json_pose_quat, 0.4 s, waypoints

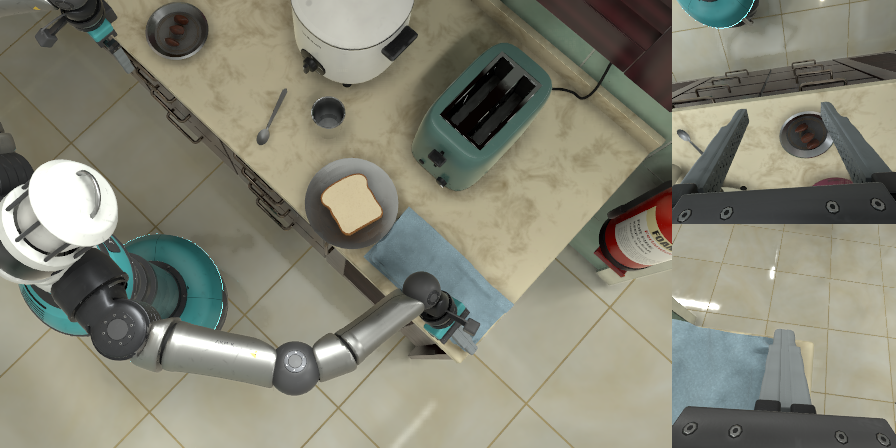R 459 -632 819, 8 -67 -73, -99 -11 -1, 0. L 334 266 988, 0 0 -100, 0 100 0, 80. Camera 239 -454 2188, 14 14 -98, 72 -69 1
{"right": {"position": [0.459, -0.632, 0.819], "rotation": [0.240, 0.691, -0.624, 0.274], "gripper": 0.000}, "left": {"position": [0.334, 0.266, 0.988], "rotation": [0.000, 0.000, 1.000, 0.000], "gripper": 0.080}}

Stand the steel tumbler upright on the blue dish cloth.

{"right": {"position": [0.459, -0.630, 0.842], "rotation": [0.240, 0.692, -0.624, 0.272], "gripper": 0.036}, "left": {"position": [0.334, 0.266, 0.989]}}
